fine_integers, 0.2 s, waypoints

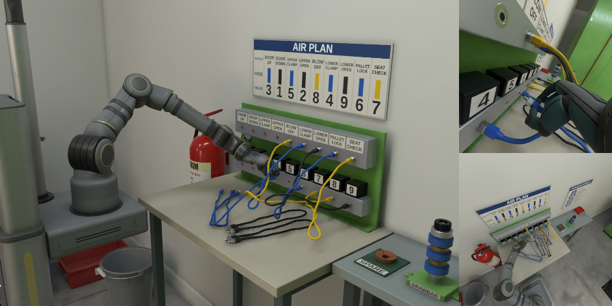R 586 -187 944, 47 -24 -85, 0 -96 28, 0, tips 16 33 89, 15 51 90, 5 38 52. Base. Camera -356 -1190 1426, 58 77 -28, 80 -60 0
58645,-18662,94424,27838,1019,6972,0,1621,3289,8870,1512,5130,9014,536,3826,5239,0,0,0

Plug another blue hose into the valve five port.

59936,-20269,92424,27637,571,6987,0,1904,5316,7448,2009,3162,7669,539,3824,5247,8,41,0
